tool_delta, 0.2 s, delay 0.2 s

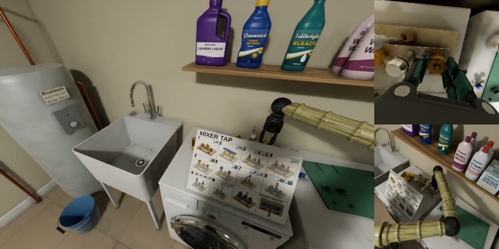R 474 521 594, 0 100 0, 83 0 -56, 39. Base. Camera 1478, 0 56 83, 100 0 0

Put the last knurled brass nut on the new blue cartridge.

R500500509500500500491 B500500500
